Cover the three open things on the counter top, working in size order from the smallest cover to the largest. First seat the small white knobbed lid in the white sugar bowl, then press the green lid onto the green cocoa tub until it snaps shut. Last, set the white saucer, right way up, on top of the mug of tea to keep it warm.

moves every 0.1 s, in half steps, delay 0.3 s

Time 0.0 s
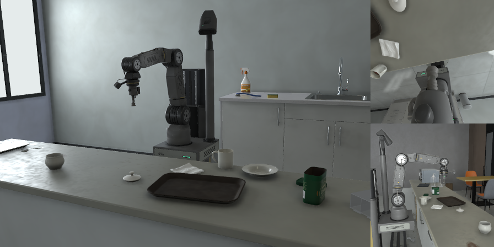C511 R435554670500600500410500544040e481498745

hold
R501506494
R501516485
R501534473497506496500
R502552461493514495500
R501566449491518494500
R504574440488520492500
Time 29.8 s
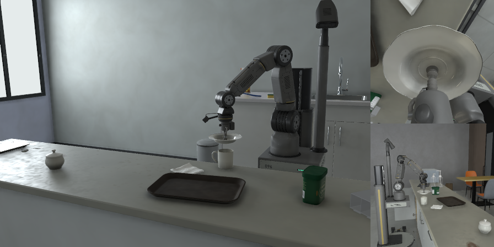C511 R544597649501600500483500599000e611499677

R500514500
hold
R500504500500500500500
hold
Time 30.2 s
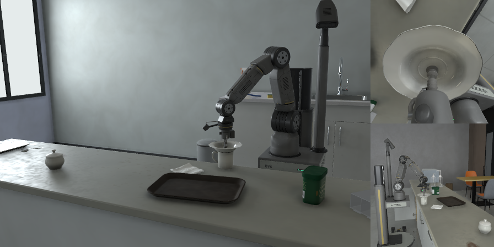C511 R545606649500600500483500599000e607500673

R500504500
R500504500500500500530
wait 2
R500504500
hold
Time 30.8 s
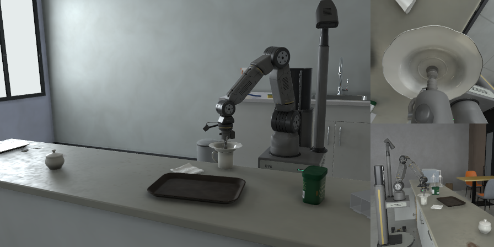C511 R545606649500600500483500599000e607500673

hold
R500498500
R500488500
R500474500
R502452502
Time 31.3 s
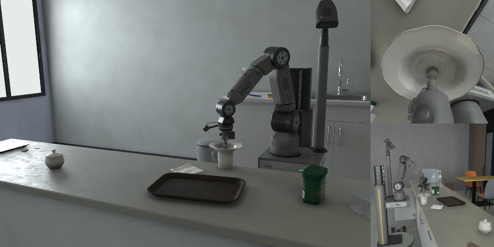C511 R545607649500600500483500599040e607500672

R505432503
R511424506
R518426508
R521438510
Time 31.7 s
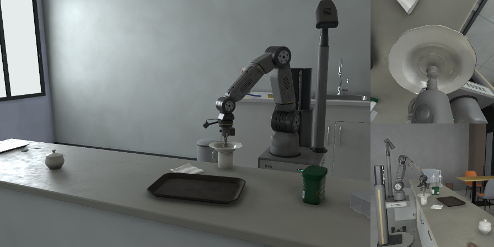C511 R545601649500600500483500599040e610499676

R518454508
R513470505
R509480504
hold
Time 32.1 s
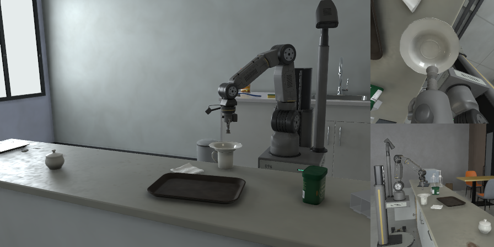C511 R548585651500600500483500599040e619497686

hold
R500500500
hold
hold
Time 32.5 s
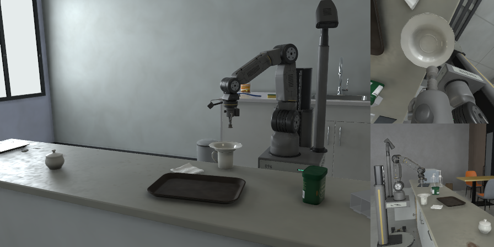C511 R550580652500600500483500599040e622497690

hold
hold
hold
hold
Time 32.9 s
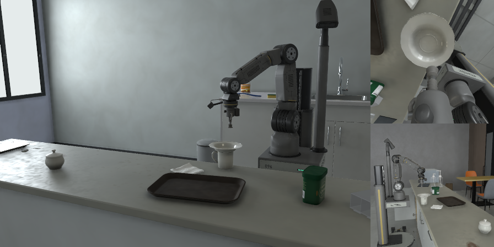C511 R550580652500600500483500599040e622497690

hold
hold
hold
hold
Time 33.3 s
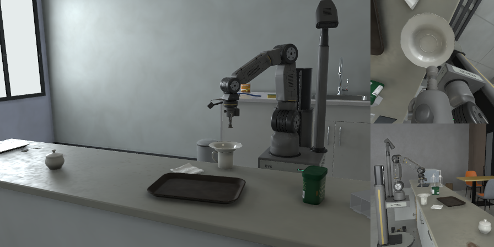C511 R550580652500600500483500599040e622497690

done
